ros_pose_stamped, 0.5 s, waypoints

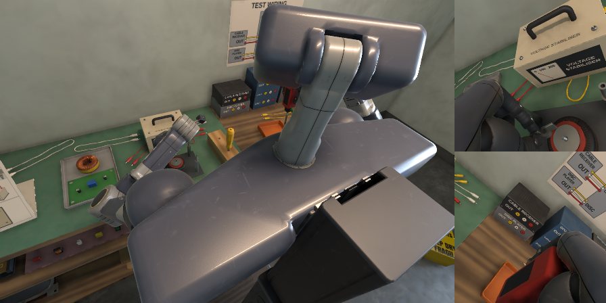R 396 -374 320, 0 0 -100, 100 0 0, 36, tips 15 13 124, 20 64 127, 3 64 127, -13 57 122, -28 56 109. L 486 92 122, 0 0 -100, -92 -38 0, 0, tips 15 -40 124, 16 -53 125, 7 -45 63, -10 -43 56, -22 -42 50. Base. Camera -118 230 789, 57 -38 -73, -48 -87 8
right_pose: {position: {x: 0.3964, y: -0.3744, z: 0.3203}, orientation: {x: -0.707, y: -0.708, z: 0.002, w: 0.002}}
right_gripper: {position: 0.0358}
right_thumb: {thumb_x: 0.0152, thumb_y: 0.0131, thumb_z: 0.1240}
right_index: {index_x: 0.0201, index_y: 0.0640, index_z: 0.1266}
right_middle: {middle_x: 0.0034, middle_y: 0.0639, middle_z: 0.1266}
right_ring: {ring_x: -0.0132, ring_y: 0.0568, ring_z: 0.1222}
right_little: {little_x: -0.0277, little_y: 0.0564, little_z: 0.1093}
left_pose: {position: {x: 0.4865, y: 0.0922, z: 0.1220}, orientation: {x: -0.831, y: 0.556, z: -0.001, w: 0.001}}
left_gripper: {position: 0.0000}
left_thumb: {thumb_x: 0.0148, thumb_y: -0.0403, thumb_z: 0.1239}
left_index: {index_x: 0.0164, index_y: -0.0533, index_z: 0.1251}
left_middle: {middle_x: 0.0066, middle_y: -0.0451, middle_z: 0.0628}
left_ring: {ring_x: -0.0100, ring_y: -0.0430, ring_z: 0.0556}
left_little: {little_x: -0.0219, little_y: -0.0418, little_z: 0.0505}
base: {forward: 0.0000, left: 0.0000, turn_left: 0.000}

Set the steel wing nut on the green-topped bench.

right_pose: {position: {x: 0.3960, y: -0.3737, z: 0.3217}, orientation: {x: -0.707, y: -0.708, z: 0.002, w: 0.001}}
right_gripper: {position: 0.0208}
right_thumb: {thumb_x: 0.0165, thumb_y: 0.0491, thumb_z: 0.1141}
right_index: {index_x: 0.0198, index_y: 0.0408, index_z: 0.1181}
right_middle: {middle_x: 0.0044, middle_y: 0.0508, middle_z: 0.1214}
right_ring: {ring_x: -0.0125, ring_y: 0.0551, ring_z: 0.1215}
left_pose: {position: {x: 0.4618, y: 0.1937, z: 0.1542}, orientation: {x: -0.831, y: 0.556, z: -0.015, w: 0.009}}
left_thumb: {thumb_x: 0.0159, thumb_y: -0.0519, thumb_z: 0.1193}
left_index: {index_x: 0.0183, index_y: -0.0418, index_z: 0.1205}
left_middle: {middle_x: 0.0066, middle_y: -0.0451, middle_z: 0.0627}
left_ring: {ring_x: -0.0101, ring_y: -0.0433, ring_z: 0.0555}
left_little: {little_x: -0.0215, little_y: -0.0418, little_z: 0.0504}
base: {forward: 0.0000, left: 0.0001, turn_left: 0.000}
